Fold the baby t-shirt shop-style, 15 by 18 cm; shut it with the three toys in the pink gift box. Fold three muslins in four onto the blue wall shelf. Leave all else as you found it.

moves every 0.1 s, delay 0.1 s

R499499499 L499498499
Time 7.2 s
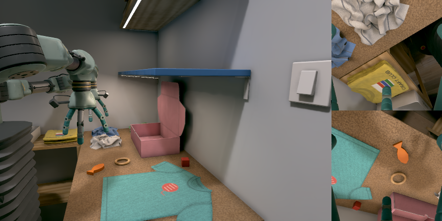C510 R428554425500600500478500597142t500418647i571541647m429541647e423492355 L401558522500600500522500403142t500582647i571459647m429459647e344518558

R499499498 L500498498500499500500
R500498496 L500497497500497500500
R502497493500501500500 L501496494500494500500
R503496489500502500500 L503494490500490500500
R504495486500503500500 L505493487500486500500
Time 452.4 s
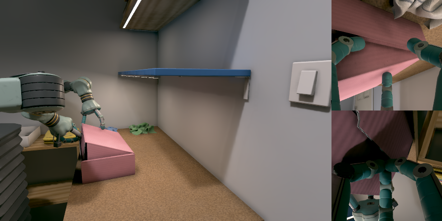C510 R401572472528566570408497540000t500490642i506501643m494501643e423514376 L415570501537590477523515596068t500541647i537478647m463479647e333522550

Rt500504497i491495494m509494494 Li500502501
Rt500498501i499500500m501499500 Li499502501
Rt500495502i502503502m497502502 Lm511501498
R501498500 Li499502500
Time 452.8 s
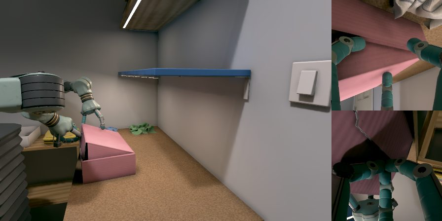C510 R401572472528566570408497540001t500489642i507501643m493501644e423514376 L415570501537590477523515596068t500541647i537479647m463480647e333522550

Rt500502499i493497496m506496496 Li499502500
Rt500511494i482490487m518490487
Rt500516491i477487481m524487481 Li498502500m512501498
Rt500511494i483491487m518491487
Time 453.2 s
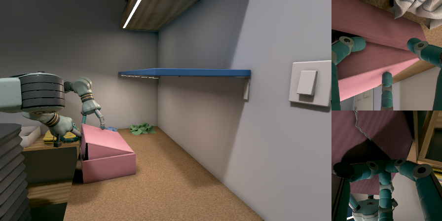C510 R401572472528566569408497540000t500491642i505501643m494500643e423514376 L415570501537590477523515596068t500541647i537479647m463480647e333522550

Rt500504498i491495494m510495494 Li498502500
Rt500497501i499499499m501499499
Rt500494503i503501502m498501502 Li498502500
R500497500m498501501
R498496499t500504498i491495494m509494493 Li498502500
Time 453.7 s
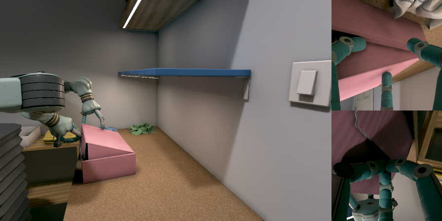C510 R401572472528566570408497540000t500490642i507502643m493501644e423514376 L415570501537590477523515596067t500541647i536479647m464479647e333522550

R496494498t500512492i480489484m520489483e501502498 Li498502500m512502498
R495494498t500515490i477487481m522487481e501505498
R495494498t500511493i482490486m517490486e501504498
R496493498t500504497i490494493m510494493e500502499 Li498502500m510503498
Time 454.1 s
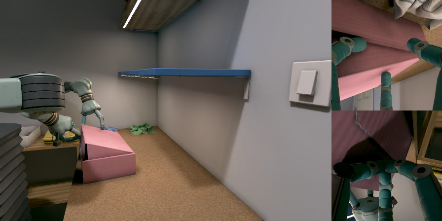C510 R400571472528566570408497539000t500491642i505501642m494500642e423515376 L415571501537590477523515596066t500541647i536479646m465478647e333522550

R497492497t500498501i498499499m502499499e501500497
R496493497t500494502i504502502m497502502
R496493497t500495502m497502502
R497493497 Lm509504499
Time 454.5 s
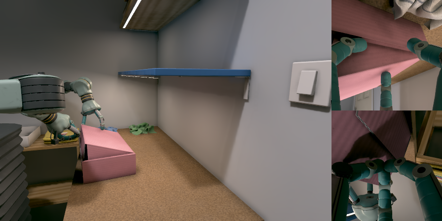C510 R399569471528566570408497539002t500487643i506501643m492500643e423515375 L415571501537590477523515596065t500541647i535480646m466478646e333522550

R498493497499499500500t500507497i491496495m509496495
R499493497t500517492i480490486m520490486 Li500501501m508504499
R500493497498499501500t500521489i476488481m524488480
R500493497t500512494i484492488m517492488
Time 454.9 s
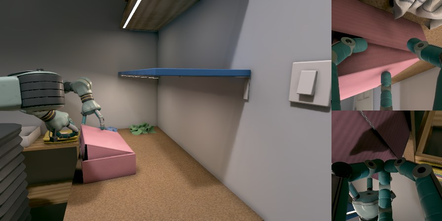C510 R398567470527567569408498539000t500489642i505500642m494499642e423513375 L415571501537590477523515596065t500541647i535480646m466479646e333522550

R501492497t500505498i492496495m509496495 Li501500501
R501492497498500500500t500498501i500500501m501500500 Lm507504499
R501493497498499500500t500496502i503502502m498502502
R500493498498499500500 Li502500501
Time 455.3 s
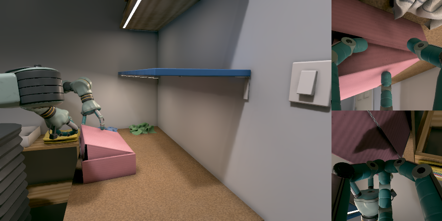C510 R398564469526568568408498538000t500489643i505501643m493500643e423510374 L415571501537590477523515596064t500541647i534480646m466479646e333522550

R500493497t500501500i498499499m503499499
R500492497498499500500t500511494i486492490m515493490 Li502499501
R501493497t500519489i476487481m524487480 Li503499501m506504499
R501493497498499501500i478488482e499490496
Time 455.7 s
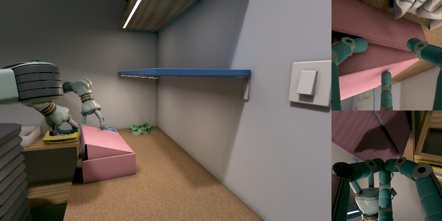C510 R399562469526570567407498537000t500489644i506501643m494500644e423507373 L415571501537590477523515596064t500541647i534480647m466479646e333522550

R501494496498499501500t500510495i486493490m515493490e498490497
R501493496497499500500t500503498i494497496m507497496e499489496 Lm505504499
R501493496497499500500t500497501i502502501m499502501 Li504498501
R501493496497499501500t500497501i503502501m498502501
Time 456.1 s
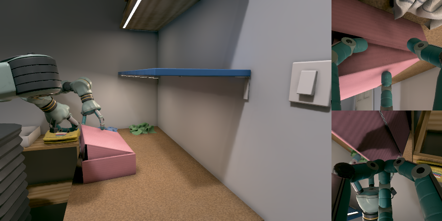C510 R399560468524572565407499536000t500489643i505500643m494499643e423503372 L415571501537590477523514596064t500541647i534480647m466480646e333522550

R501493496497499501500t500498501i502501501
R501493496497499501500t500505498i494497496m506497496 Li505498501m504502499
R501493496497499500500t500514493i483491488m518491487
R501493496t500520489i476487481m524487480 Lm504502500
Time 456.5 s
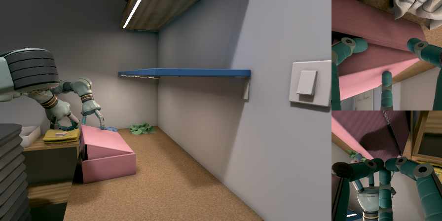C510 R400558466522576562406499535000t500489644i506501643m493500643e422500371 L415571501536590478523514596064t500541647i534480646m466480646e333522550

R501493496498499500500t500514492i482490487m518490486 Li506498501
R502495496497499501500t500507496i490495493m511494493 Lm503502500
R503496496496499501500t500501500i498499499m503499499
R505497496496498501500t500497502i503502502m498501502 Li506498501m502501500
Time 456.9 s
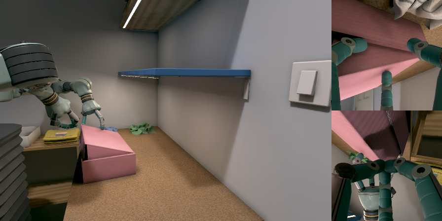C510 R401556465521578559406500534000t500490643i505500642m494500643e421497370 L415571501537590478523514596064t500541647i534480646m466480646e333522550

R505497496496498501500t500497501m498501501 Li507498501
R505498496497498501500
R505498497497499501500t500505497i493497496m507497495 Lm501501500
R506498498t500514492i482491487m518491487
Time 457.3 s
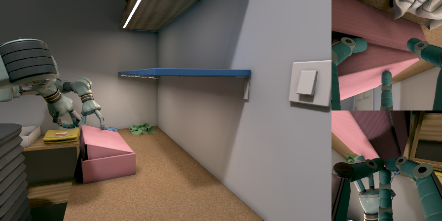C510 R402555464519581556405500531003t500487645i508502644m492501644e421496368 L415571501537590478523514596064t500541647i534480646m466480646e333522550

R506498499498499500500t500520488i476487480m525487480
R506499499499499500500t500514492i482490486m519490486 Li508497501m501500500
R506499499t500507496i489495493m511494493 Lm500500501
R506499499499500501500t500501500i497499499m503499499
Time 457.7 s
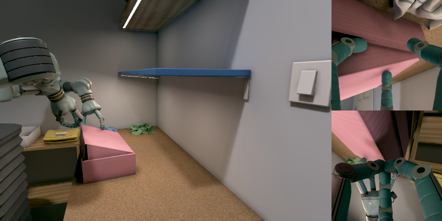C510 R405555464518582554405501530000t500490643i505500642m495500643e421496368 L415571501537590478523514596064t500541647i534480646m466480646e333522550

R506499499498499501500t500497502i502502502m499501502
R506499499t500497501m499501501 Li509498501
R506499499499499500500e499497500 Lm500500499
R506499499499500500500t500505497i494496495m507497495e499497500 Lm500499499
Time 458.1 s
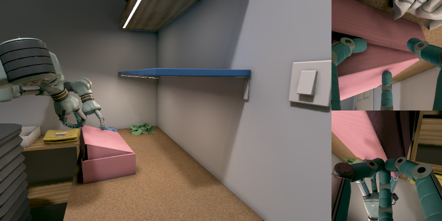C510 R407555464516583553404500529002t500487645i507502644m493501645e421496367 L415571501537590478523514596065t500541647i534479646m465480647e333522550

R505498499499499500500t500515492i483491487m518491487
R505498500498499500500t500520488i476487480m524487480 Li510498502
R506498500t500513493i483491488m517491487
R506499499t500506497i491496495m509495494
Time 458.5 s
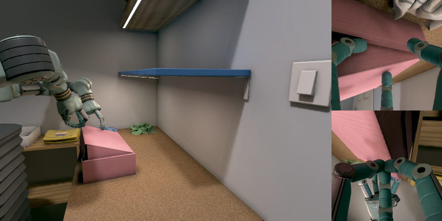C510 R410555464516584551404501528000t500490643i505500642m495500643e421495367 L415571501536591478523514596065t500541647i534480646m465480646e333522550

R506500499499499500500t500499500i499500500m501500499 Li511498502
R506500499t500497501i502502501m498501501
R506499499499499501500i502501501m499501501
R506499499 Li512497502
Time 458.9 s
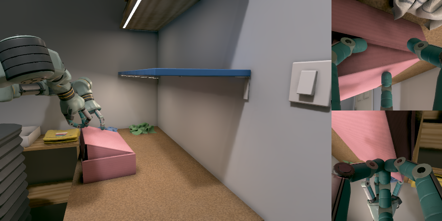C510 R412555464515585550404501527001t500488644i507501644m493500644e421495367 L415571501536591478523514596065t500541647i534480646m465479646e333522550

R506499499499500500500t500507497i491495495m510495495
R505499499499500500500t500516492i480490486m520490486
R505499499499500500500t500519489i476488481m524487480
R506499499499499500500t500513492i483491487m518491486 Li512497502
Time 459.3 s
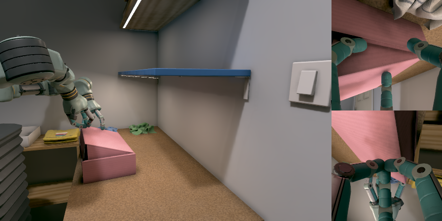C510 R415555464514586549404501527000t500489644i506500643m494500643e421495367 L415571501536591478523514596065t500541647i535480646m465479646e333522550

R506499499499499500500t500506497i491495494m510495494 Li513497502
R506500498t500499500i499500499m502500499
R505501497499500500500t500497501i502502501m499501501
R504502496
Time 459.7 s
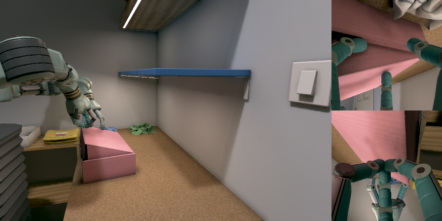C510 R417556464514587548403501526000t500489644i506500643m494500644e421496366 L415571501536591478523514596065t500541647i535479646m465479646e333522550

R503503496
R501504496t500509496i489494493m511494492
R499504497t500517490i480489484m520489483 Li514497501
R498504497t500519489i477488481m523488480
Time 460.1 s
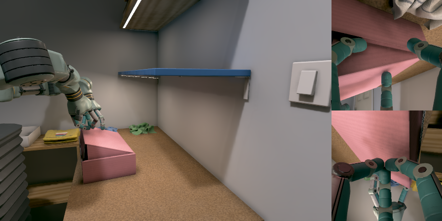C510 R419557463514587547403501526001t500488644i507501643m494500644e422496366 L415571501536591478523514596065t500541647i535479647m465479646e333522550

R498503498t500513493i484491488m516491487
Rt500506497i492496495m509495494
Rt500499500i500500501m501500500
Rt500497501i503502502m497501502
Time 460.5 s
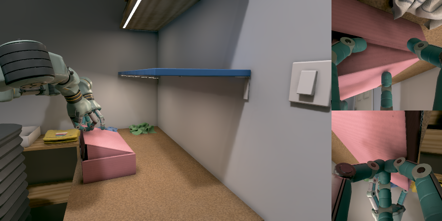C510 R418559462514587547403501526000t500490644i506500642m494500643e422497365 L415571501536591478523514596066t500541647i535479646m465479646e333522550

Rm498501501
hold
Rt500508496i490495493m510495493
Rt500516491i479489484m521489484 Li515497501
R499500499t500519489i476487481m524487481 Li515497502
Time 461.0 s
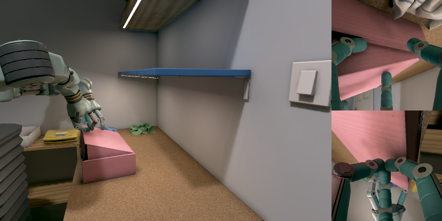C510 R418559462514587547403501526000t500489644i506501643m494500643e422497365 L415571501536591478523514596065t500541647i535480646m465479646e333522550

R498501498t500511494i485492490m516492489
R497503498t500505498i493497496m508496496
R497504498t500498501i501501501m500501501 L498502499
R497505498t500497501i502502501m499501501
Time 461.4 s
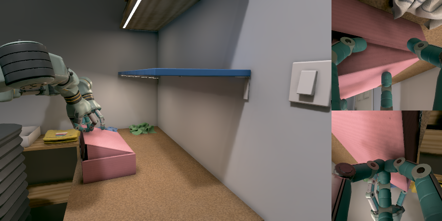C510 R418560462514587547403501526000t500489644i506500643m494500643e422498365 L415571501536590478523514596066t500541647i535480647m465479646e333522550

R497506498i502501501 L498501499
R497506498t500501499i499500499m502499498 L498500500
R497506498t500511495i489494492m513493491
R497506498t500519489i480489483m522488481 L499499500
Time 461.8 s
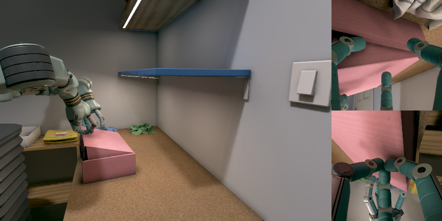C510 R417562462514587547403501526001t500487644i506501643m493500644e422499365 L415570502536591478523514596067t500541647i538479647m465479646e333522550

R497505498t500517490m521489483 L499498500i511497500
R497505498t500510495i489494492m513493491 L499497500i508497500
R497505498t500503498i497498498m505498497 L499495501i505498499
R498505498t500497501i504502503m498502502 L499493501i501499500
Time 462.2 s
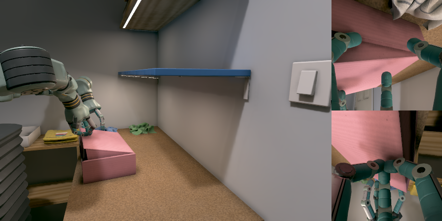C510 R416564461514587547403501526000t500490644i505500642m494499643e423500365 L415570502536591478523514596072t500541647i546478648m465479646e333521550

R498504498 L499492501i494501499
R498504498500500500500 L499492501i490502499
R498503499t500502500i500500499m502499499 L499492502i490502499
R498503499t500511495i489494492m514493491 L499492502
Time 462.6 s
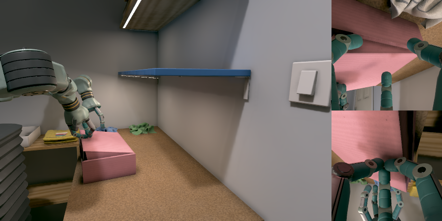C510 R416566461513587547403501526003t500487645i507501643m492501645e423502365 L414567503536591478523514596068t500541647i539479647m465479646e332521550

R498503499t500519489i480489483m523488481 L499492501
R498503499i480489484 L498493501
R499503499t500510495i488493492m514493490 L498493501
R499504499t500504498i496498498m506497496 L498493501
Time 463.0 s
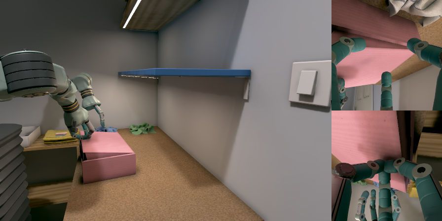C510 R415567461513587547403501526000t500490644i505500641m494499643e423503366 L414565504536591478523514596066t500541647i536479646m465479646e331520550

R499504499t500497501i504502503m498502502 L499492501
R499504499m498501501 L499492501501500500500
R499504499 L499492501501500501500
R498504498t500504498i498499498m504498497 L499492501502500502500
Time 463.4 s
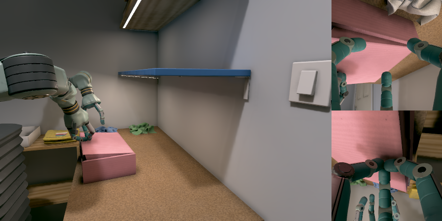C510 R415569461513587547403501526003t500487645i507501643m492501644e423504366 L414563505536591478523514596066t500541647i536479646m465479646e331519550

R498504498t500513494i487493491m516492489 L499493500502500502500
R498505498t500520488i479488482m524487480 L499493500503500502500
R499505499t500513493i486492490m517491488e500502503 L499492500503500503500
R499505499i486493491m516492489 L499492501504500503500
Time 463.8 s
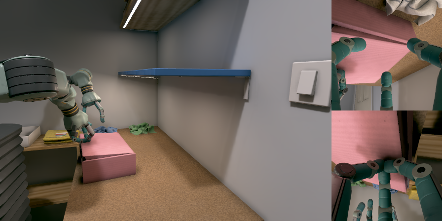C510 R415572461513587547403501526000t500490644i505499641m494499643e424505366 L414560506533593482523511597066t500541647i536479646m465479646e333517550

R499504499t500514492i483492489m519491487 L500492501504499503500
R499505499t500516491i480490486m522490484 L500492500504499504500
R498504499t500518489i477489483m525488481 L500493499504500504500
R499503499 L499494499504500503500
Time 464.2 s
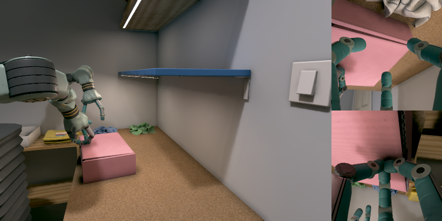C510 R415573461514587547403501526000t500490644i505500642m494499643e424506366 L414558506529595486522508597066t500541647i536479646m465479646e336515549

R499502499m526489481 L499496500
Rt500516491i480490485m523490483
Rt500509495i487494492m515494490
Rt500503499i495498498m507498496
Rt500498501i501502501m501502500
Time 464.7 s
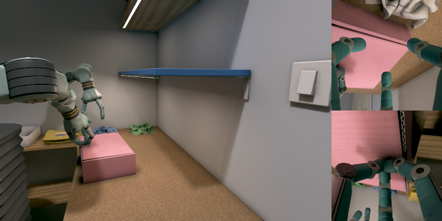C510 R415574461514587547403501526000t500490644i505500643m493500645e424506366 L414557507528595489521506598066t500541647i536479646m465479646e338513548

R499501499t500503499i495498498m507498497
R499500499t500511494i485492490m518492488
R500497499t500517490i480490484m522489482 L499499499500499500500
R500492498t500515492i483492487m519492485 L499498499499498500500
R500486497t500513493i484493489m517493487 L499498499499497500500
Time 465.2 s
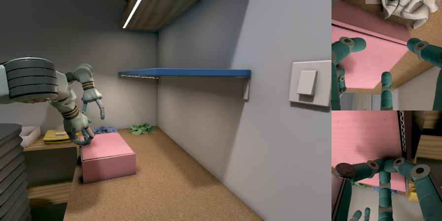C510 R415573461514587547403501526000t500490644i505500643m494500644e424506366 L414557507528595489521506598066t500541647i536479646m465479646e338513548

R501483496t500509495i489496493m512496492 L499498499499496501500
R502483495t500500499i501502500m501502499 L498498500499495501500
R505486493t500494502i509507503m493507502 L499498500498494501500
R506489492500501501500t500493502i510507503m492507502 L499499501498494500500
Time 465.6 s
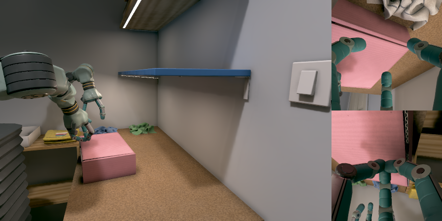C510 R416568460513587547403501526000t500490644i505501643m493501644e423503364 L414557507527596488516507598066t500541647i536479646m465479646e338513548

R509492489501502502500t500493502i509506503m492506502 L499500501497494500500
R512493487501503503500t500495501i506504501m494504501 L498501502495495500500
R515494484502505504500t500495501i505503501m495503501 L498501502493495501500
R517495483502506506500t500496500m496503500 L497502503493495501500
